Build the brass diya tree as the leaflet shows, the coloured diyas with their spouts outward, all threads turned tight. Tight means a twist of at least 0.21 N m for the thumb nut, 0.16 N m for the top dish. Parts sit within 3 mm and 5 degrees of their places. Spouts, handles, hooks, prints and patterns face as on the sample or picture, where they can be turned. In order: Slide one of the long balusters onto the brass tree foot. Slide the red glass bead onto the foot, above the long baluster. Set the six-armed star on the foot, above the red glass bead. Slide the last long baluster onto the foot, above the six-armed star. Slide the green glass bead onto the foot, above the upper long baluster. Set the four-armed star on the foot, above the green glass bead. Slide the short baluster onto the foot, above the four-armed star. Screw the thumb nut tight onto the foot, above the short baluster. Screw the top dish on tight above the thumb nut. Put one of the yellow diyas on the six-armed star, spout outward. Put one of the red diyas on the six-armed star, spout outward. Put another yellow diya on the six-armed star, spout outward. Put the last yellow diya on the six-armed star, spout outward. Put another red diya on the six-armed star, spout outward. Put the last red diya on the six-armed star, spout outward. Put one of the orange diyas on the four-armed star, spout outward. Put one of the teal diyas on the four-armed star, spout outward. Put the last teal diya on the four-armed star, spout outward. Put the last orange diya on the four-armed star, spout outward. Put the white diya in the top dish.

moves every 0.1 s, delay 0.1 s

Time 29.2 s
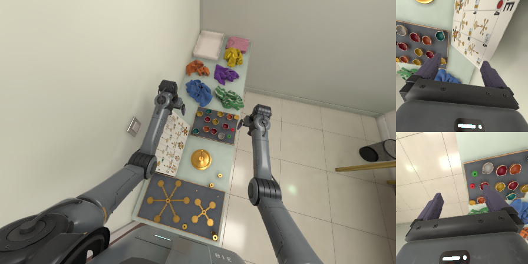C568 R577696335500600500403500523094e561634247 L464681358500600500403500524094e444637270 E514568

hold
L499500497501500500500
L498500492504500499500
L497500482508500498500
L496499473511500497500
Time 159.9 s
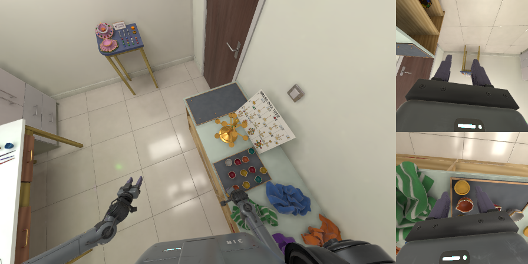C569 R556752229500600500440500580061e577636166 L407710255494574567400500491047e366603183 E494569

hold
R500505500500500500493
R500512500
R500520500
R500525500
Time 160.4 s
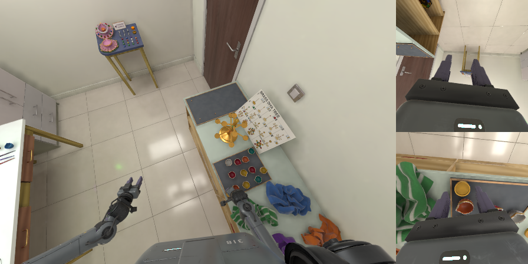C569 R556756229500600500440500580054e576638168 L407710255494574567400500491047e366602183 E494569

R500522500
R500515500
R500507500
R500502500
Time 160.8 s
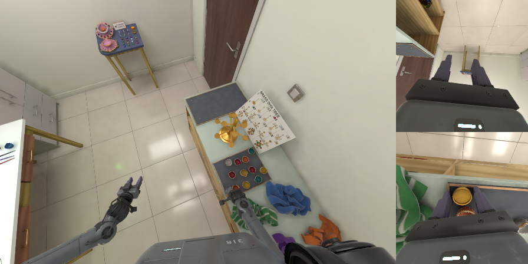C569 R556764229500600500440500580054e574641173 L407710255494574567400500491047e366603183 E494569

hold
R500500500500500500460
R500500500500500500460
R500500500500500500460
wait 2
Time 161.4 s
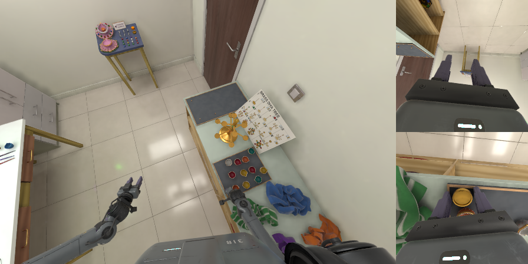C569 R556764229500600500440500580050e574641173 L407710255494574567400500491047e366602183 E494569

R500500500500500500460
R500500500500500500490
R500500500500500500490
R500500500500500500490
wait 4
R500493500
R500484501500499500500
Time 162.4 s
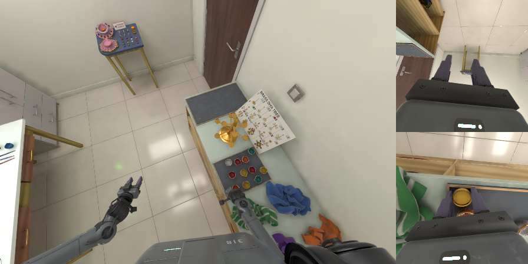C569 R556764229500600500440500580041e574641173 L407710255494574567400500491047e366602183 E494569

R501473503499498500500e511491487
R501464509500496500500
R502463521500490500500
R502466531500485500500
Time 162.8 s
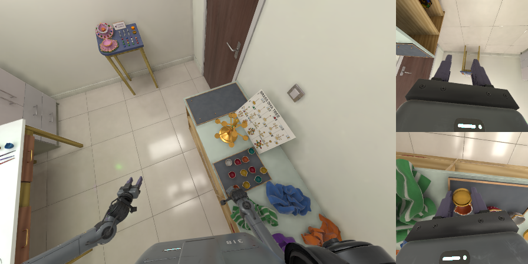C569 R556751232500600500436500577041e580637168 L407710255494574567400500491047e366602183 E494569

R503469537500483500500
R503472537500482500500
R503473537500482500500
R503473537499482500500
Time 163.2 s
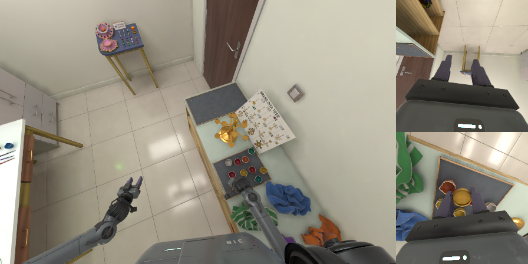C569 R557737248500600500418500557041e582640174 L407710255494574567400500491047e366602183 E494569

R502475537500482500500
R502476537500482500500
R503476537500482500500
R503477537500482500500
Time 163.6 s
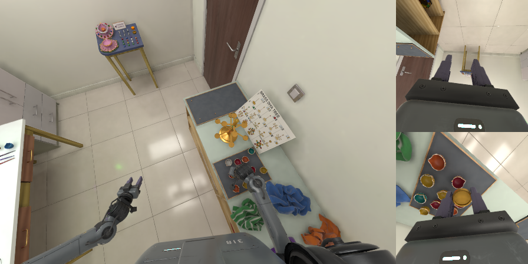C569 R559726265500600500405500532041e576645183 L407710255494574567400500491047e366603183 E494569

R503479537500482500500
R502480537500483500500
R502480537500483500500
R503481537500482500500
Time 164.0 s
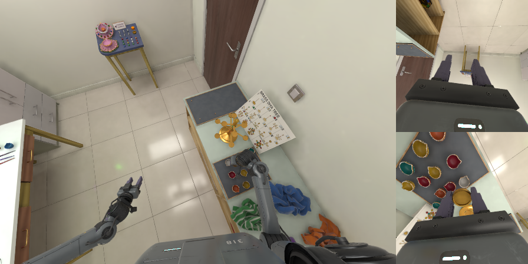C569 R560717281500600500400500505041e566649198 L407710255494574567400500491047e366603183 E494569

R503483537500482500500
R503484537500482499500
R503484537500483499500
R503483537500483500500
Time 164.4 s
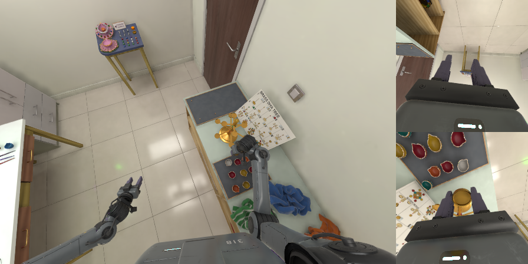C569 R561710296500600500402500480041e562650210 L407710255494574567400500491047e366603183 E494569

R503483537500482500500
R503484536500482500500
R503484536500482500500
R503484537500482500500
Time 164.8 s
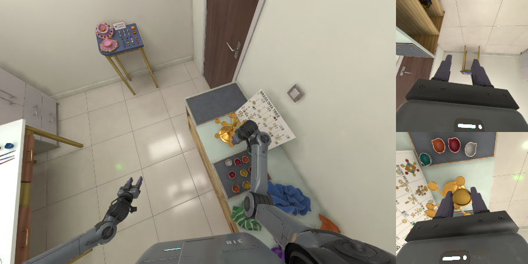C569 R563702314500600500413500451041e560646232 L407710255494574567400500491047e366603183 E494569

R503484537500483500500
R503483537500483500500
R503483537500482500500e510481541
R503484536501482500500e513478540
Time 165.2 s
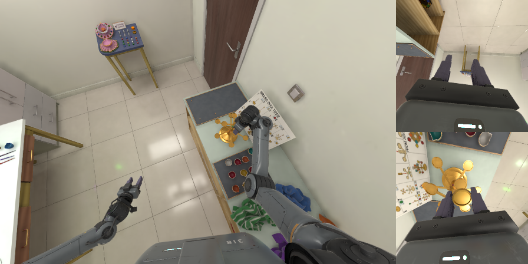C569 R564696328500600499427500432041e562642245 L407710255494574567400500491047e366603183 E494569

R503485534501484500500e514478536
R502489530500486500500e514478531
R501498520500490500500
R501506510500492500500
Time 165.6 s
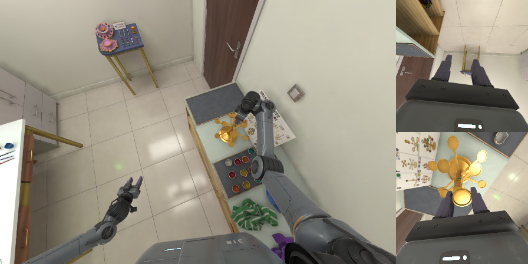C569 R565690345500600500448500414041e569630264 L407710255494574567400500491047e366602183 E494569

R500507502500482500500
R500502501501469500500
R500500501500463500500
R500500500500465500500
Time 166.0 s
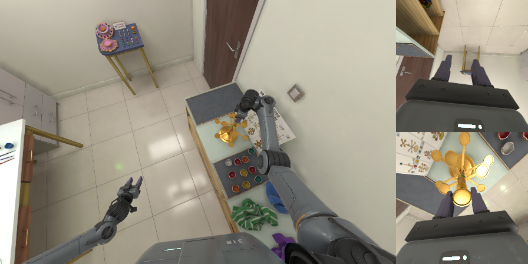C569 R565692346501600500481500402041e574627267 L407710255494574567400500491047e366602183 E494569

R500499500500478501500
hold
hold
hold
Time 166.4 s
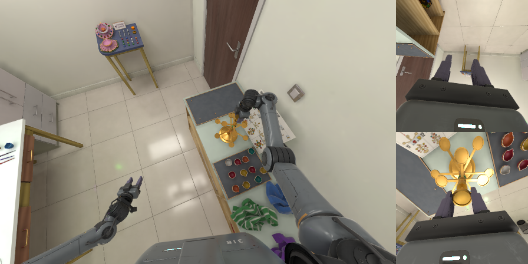C569 R565692346500600500508500400041e575625268 L407710255494574567400500491047e366602183 E494569

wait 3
R500502500
R500504500
R501506500
R501507500
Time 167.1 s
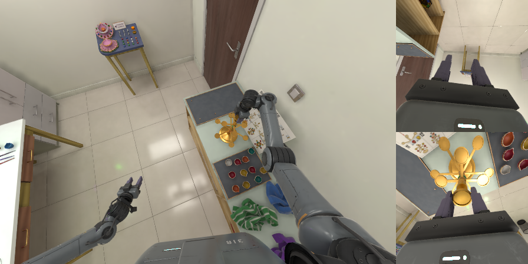C569 R565693346500600500507500400041e576625268 L407710255494574567400500491047e366602183 E494569

R501506500
R501506500
hold
R500507498
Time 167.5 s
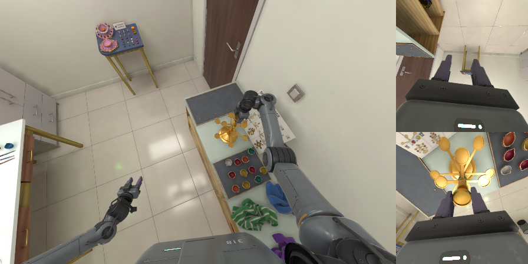C569 R565694346500600500508500400041e576625268 L407710255494574567400500491047e366603183 E494569

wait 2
R501504498
R502502499
R501501500
R499501501
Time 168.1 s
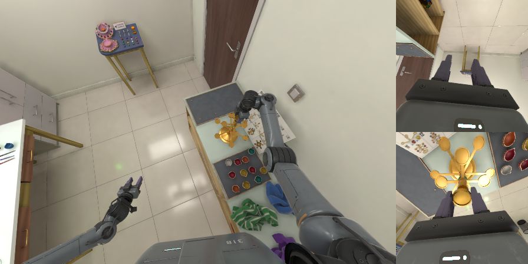C569 R566694346500600500507500400041e576625268 L407710255494574567400500491047e366602183 E494569

R497501500
R497501498
R499502497
R502502497
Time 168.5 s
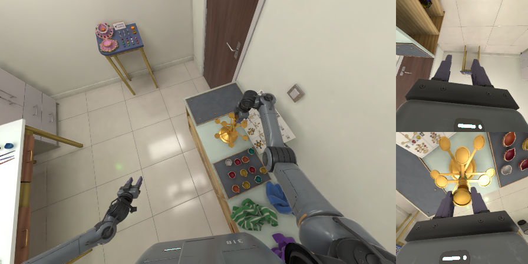C569 R565694346500600500507500400041e576625268 L407710255494574567400500491047e366602183 E494569

R502504498
R502506500
hold
R501507499
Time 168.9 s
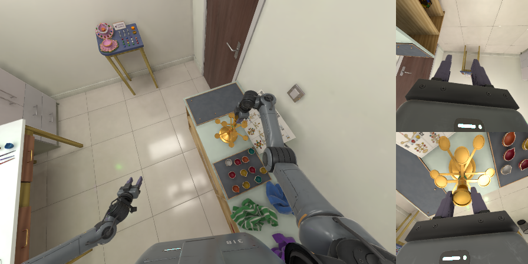C569 R565694347500600500508500400041e576625268 L407710255494574567400500491047e366603183 E494569

hold
hold
R501502497
R502499497
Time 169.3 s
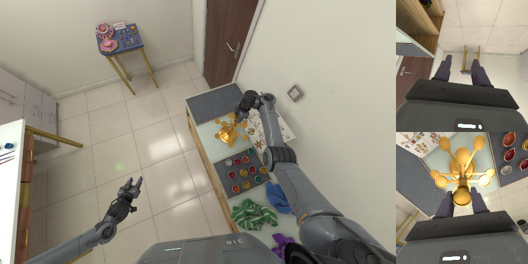C569 R565694347500600500507500400041e576625268 L407710255494574567400500491047e366603183 E494569

R503500497
R503500500
R501501502
R500501502
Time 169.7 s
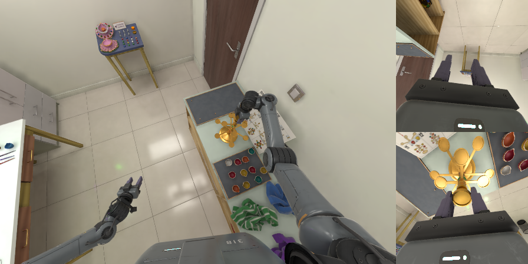C569 R566694346499600500508500400041e577625268 L407710255494574567400500491047e366602183 E494569

R499501500
R498501499
R499501498
R501500498
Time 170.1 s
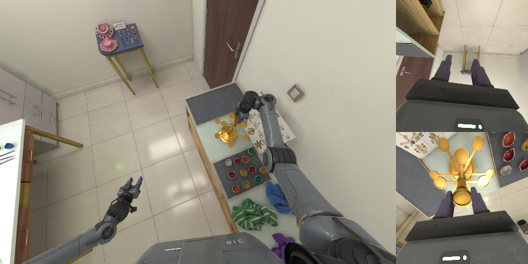C569 R566694346500600500507500400041e576625268 L407710255494574567400500491047e366602183 E494569

R502502499
R501504500
R501503500
hold
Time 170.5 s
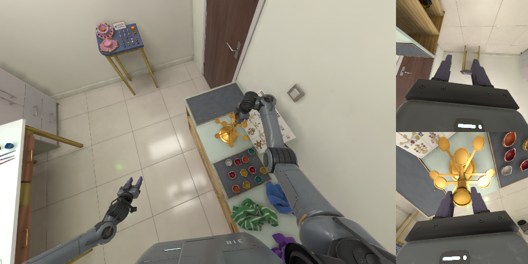C569 R566695346500600500508500400041e577625268 L407710255494574567400500491047e366602183 E494569

hold
R501501500500523500500
R500501500500545500500
R500501499500553500500
R500501499499554500500
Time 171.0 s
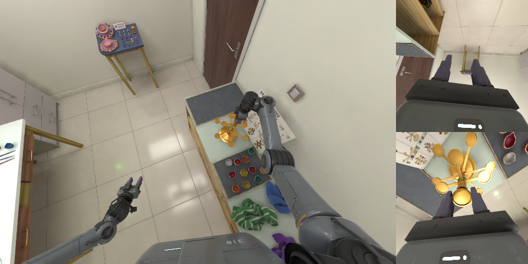C569 R566695346500600500465500406041e573629264 L407710255494574567400500491047e366602183 E494569

R500501500499554500500
R499501500500554500500
R499501500500554500500
R499501500500554500500
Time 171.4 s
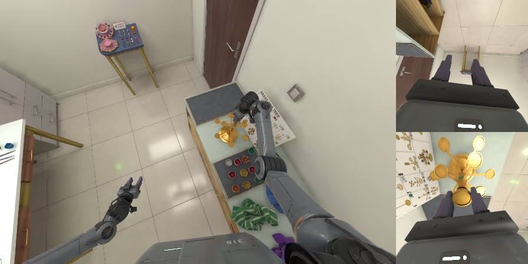C569 R566695346500600500408500462041e568634259 L407710255494574567400500491047e366602183 E494569

R499501500500554500500
R498501500500554500500
R498501500500554500500
R499501501500554500500
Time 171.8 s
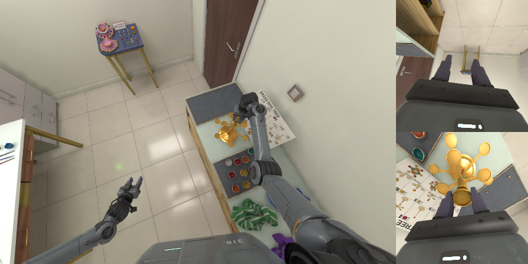C569 R565695346500600500405500532041e566636256 L407710255494574567400500491047e366602183 E494569

R499501501500554500500
R499501501500554500500
R499501501500554500500
R499501501500554500500
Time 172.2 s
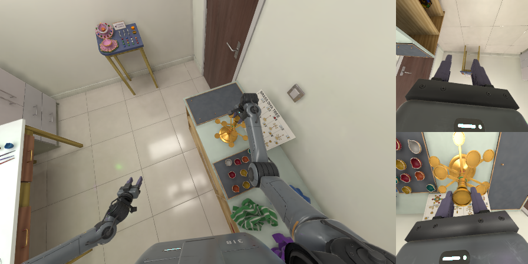C569 R565695346500600500468500595041e563636256 L407710255494574567400500491047e366602183 E494569

R499501501500554500500
R499501501500554500500
R499501501500554500500
R499501501500554500500
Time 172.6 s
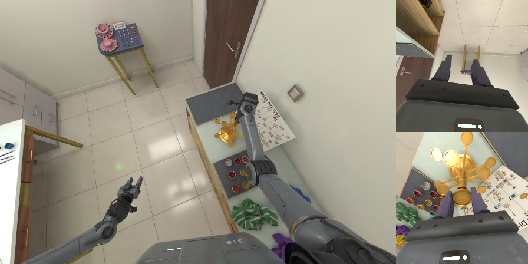C569 R565696346500600500538500592041e562635258 L407710255494574567400500491047e366602183 E494569

R499501501500554500500
R499501500501554500500e491493509
R499501500501554500500
R499501500500554500500
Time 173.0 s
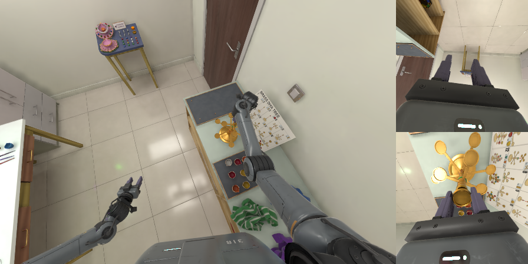C569 R565696346500600500597500525041e557631263 L407710255494574567400500491047e366603183 E494569

R499501500500554500500e488487513
R499502500500550500513
R499502500500531500500
hold
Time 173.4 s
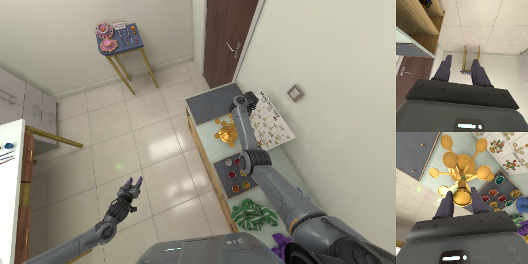C569 R566696346500600500588500453041e553626268 L407710255494574567400500491047e366602183 E494569

R499502500499502500500
hold
hold
R500499500501496500500
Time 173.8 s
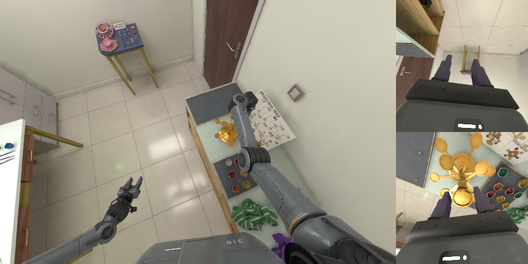C569 R565696346500600499586500449054e552625268 L407710255494574567400500491047e366602183 E494569

R500500500501477500500
R500501500500458500500e511512488
R500501500500449500500
R500501499500447500500
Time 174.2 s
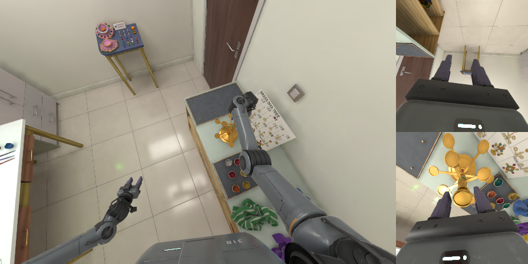C569 R565696346500600500598500481054e555628265 L407710255494574567400500491047e366602183 E494569

R499501499500447500500
R500500500500448500500
R500500500500448501500
R500501500500447501500
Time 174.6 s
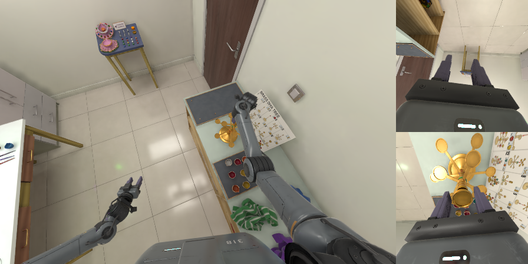C569 R565696346501600500575500566054e560634259 L407710255494574567400500491047e366603183 E494569

R500501500500448500500
R500500500500448500500
R500501500500448501500
R500501500500448501500
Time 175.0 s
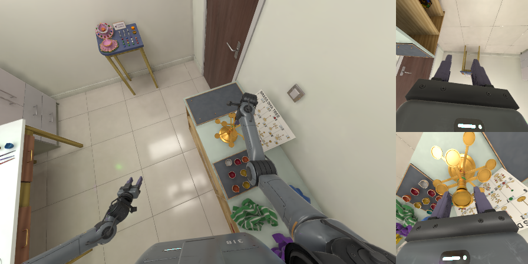C569 R565697346501600500503500600054e563636256 L407710255494574567400500491047e366603183 E494569

R500500500500447500500
R500501500500447500500
R500501500500448501500
R500501500500448501500
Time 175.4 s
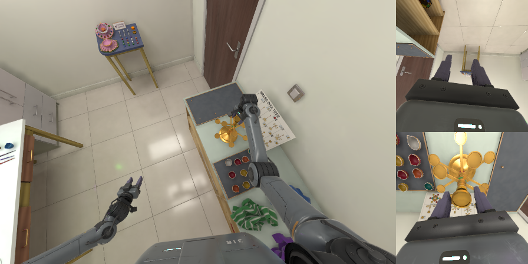C569 R565697346501600500437500577054e564636256 L407710255494574567400500491047e366603183 E494569

R500501500500448500500
R500500500500448500500
R500500500500448500500e509493510
R500501501500448500500
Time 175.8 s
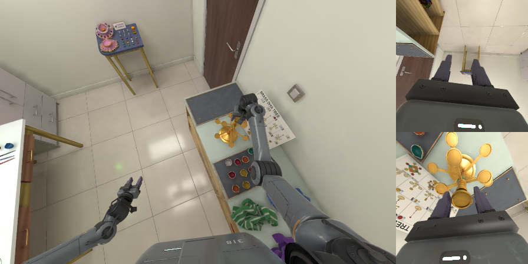C569 R565697346500600500400500507054e567635257 L407710255494574567400500491047e366603183 E494569

R500500501500447500500
R500500500499447500500
R500501499499448500500
R500500500500448501500
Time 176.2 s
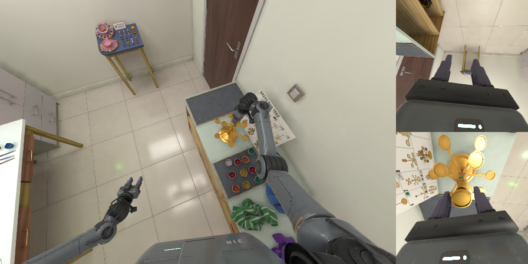C569 R565698346501600500434500425054e573630263 L407710255494574567400500491047e366603183 E494569

R500501500500447501500
R500501500500448500500
R500500500500448500500
R500500500499448500500
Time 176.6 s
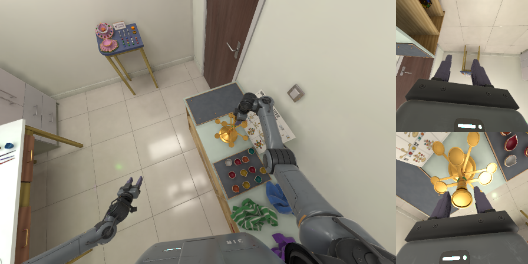C569 R565698346500600500509500400054e579624269 L407710255494574567400500491047e366603183 E494569

R501500500499448500500
R500501500500447500500
R500501500500447500500e506492506
R500500500500448500500
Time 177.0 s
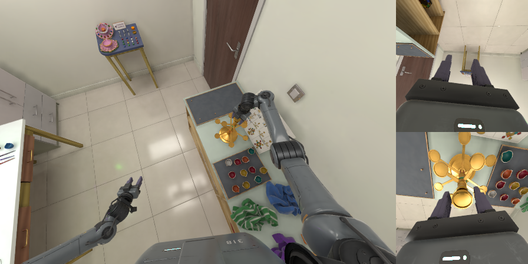C569 R565698346501600500579499438054e582619273 L407710255494574567400500491047e366603183 E494569

R499500501500448501500
R500501501500447501500
R500501500500447500500
R500500500500451500500
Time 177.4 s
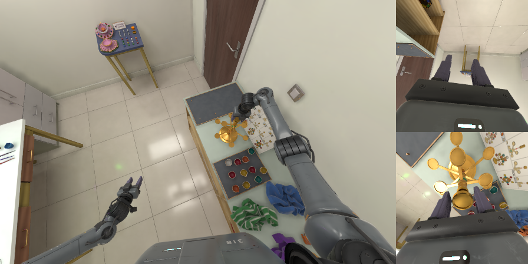C569 R565698346500600500599500514054e584614276 L407710255494574567400500491047e366602183 E494569

R500500500500470500500
R500500500500490500500
hold
R500500500500501500460
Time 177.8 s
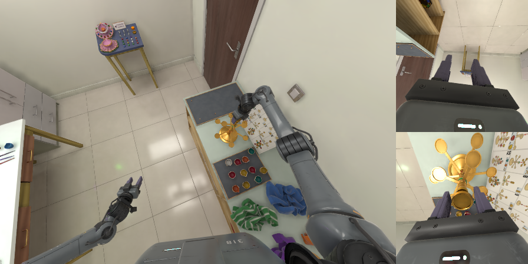C569 R565698346500600500587500550054e585613276 L407710255494574567400500491047e366602183 E494569

R500500500500501500460
R500500500500500500460
hold
R500500500500500500460
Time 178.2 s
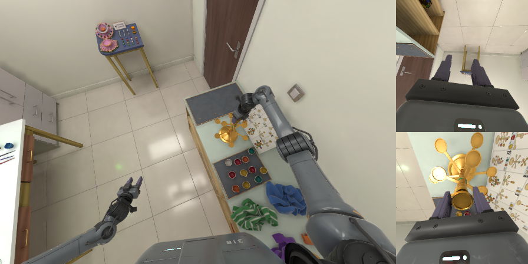C569 R565698346500600500587500549043e585613276 L407710255494574567400500491047e366602183 E494569

R499500500500500500490
R499500500500500500490
R499500500500500500490
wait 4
R499500500500523500500
R499500500500545500500e495509494
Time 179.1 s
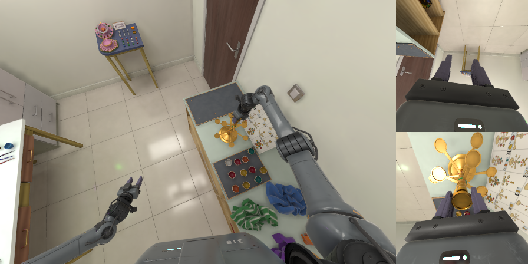C569 R565698346500600500593500537042e585613276 L407710255494574567400500491047e366602183 E494569

R499500500500552500500
R499500500500553500500
R499500500500554500500
R499500500500554500500
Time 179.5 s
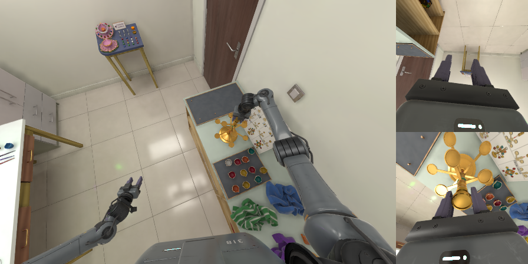C569 R566699346500600500591500458042e583617273 L407710255494574567400500491047e366603183 E494569

R499500500500554500500
R498500500500554500500e491514490
R498500500500553500500
R498500500500553500500
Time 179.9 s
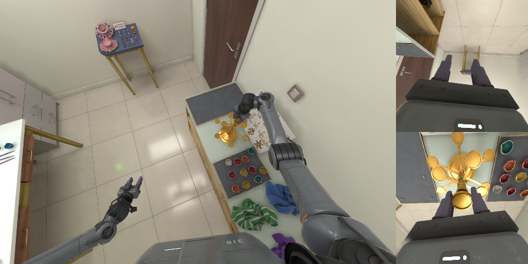C569 R566699346500600500532500405042e579623270 L407710255494574567400500491047e366603183 E494569

R498500500500554500500
R498500500500554500500
R498500500500554500500
R498500501500554500500
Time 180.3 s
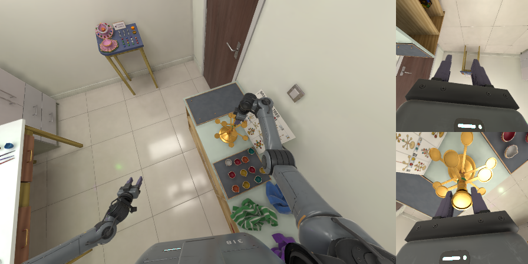C569 R566699346500600500453500412042e574628265 L407710255494574567400500491047e366603183 E494569

R498500501500553500500
R498500501501553500500
R499500501501554500500
R499500501500554500500
